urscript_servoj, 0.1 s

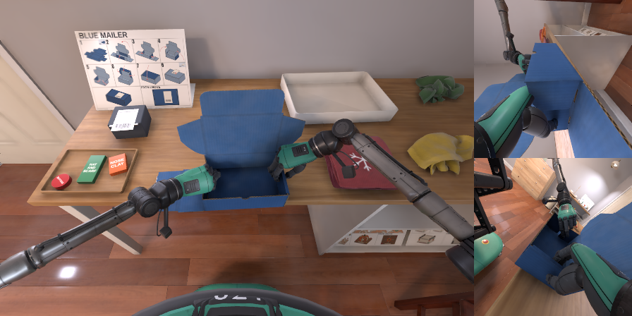R joints 31 38 -38 84 90 -73 -78, 444 -138 48, 2 16 -99, -8 98 16, 4, tips 16 39 123, 22 58 123, 6 58 122, -11 46 60, -22 42 51. L joints 15 48 -51 104 57 -7 -76, 458 90 37, 80 -12 -59, 1 98 -17, 2, tips 9 -36 123, 25 -53 126, 5 -54 124, -10 -43 56, -22 -42 51. Torso joints 317. Base. Head 0 49. Camera 97 1 586, 62 0 -79, 0 -100 0
servoj([0.5409, 0.6623, -0.6559, 1.4617, 1.5757, -1.2703, -1.3696]) # right
rq_move(244) # right
set_thumb([0.016, 0.039, 0.123]) # right
set_index([0.022, 0.058, 0.123]) # right
set_middle([0.006, 0.058, 0.122]) # right
set_ring([-0.011, 0.046, 0.060]) # right
set_little([-0.022, 0.042, 0.051]) # right
servoj([0.2547, 0.8442, -0.8895, 1.8229, 1.0001, -0.1138, -1.3248]) # left
rq_move(249) # left
set_thumb([0.009, -0.036, 0.123]) # left
set_index([0.025, -0.053, 0.126]) # left
set_middle([0.005, -0.054, 0.124]) # left
set_ring([-0.010, -0.043, 0.056]) # left
set_little([-0.022, -0.042, 0.051]) # left
set_torso([0.317])
set_base([0.000, 0.000, 0.0000])
set_head([-0.0001, 0.8515])

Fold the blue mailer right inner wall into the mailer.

servoj([0.5464, 0.6323, -0.6650, 1.3873, 1.5855, -1.2787, -1.3857]) # right
rq_move(255) # right
set_thumb([0.019, 0.067, 0.109]) # right
set_index([0.022, 0.051, 0.120]) # right
set_middle([0.006, 0.052, 0.119]) # right
set_ring([-0.011, 0.045, 0.058]) # right
servoj([0.2655, 0.8415, -0.9247, 1.7946, 0.9999, -0.0705, -1.3504]) # left
rq_move(218) # left
set_thumb([0.012, -0.028, 0.124]) # left
set_index([0.026, -0.066, 0.127]) # left
set_middle([0.005, -0.062, 0.125]) # left
set_ring([-0.010, -0.043, 0.058]) # left
set_little([-0.021, -0.041, 0.053]) # left
set_torso([0.315])
set_head([-0.0015, 0.8492])
